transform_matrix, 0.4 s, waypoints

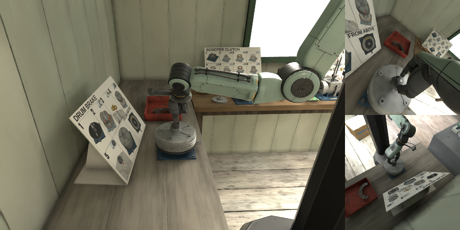R 487 -328 133, 0 0 -100, -34 -94 0, 13, tips 14 34 148, 22 78 149, 8 53 76, -13 51 68. Camera 729 441 575, -25 -85 -45, -96 29 0
matrix: 0.939 -0.343 0.001 0.487 -0.343 -0.939 0.000 -0.328 0.001 0.000 -1.000 0.133; gripper: 0.013; thumb: 0.014 0.034 0.148; index: 0.022 0.078 0.149; middle: 0.008 0.053 0.076; ring: -0.013 0.051 0.068

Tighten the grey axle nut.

matrix: 0.964 -0.265 -0.004 0.487 -0.265 -0.964 0.002 -0.328 -0.004 -0.001 -1.000 0.133; gripper: 0.022; thumb: 0.019 0.027 0.148; index: 0.020 0.085 0.149; middle: 0.008 0.052 0.086; ring: -0.013 0.049 0.078
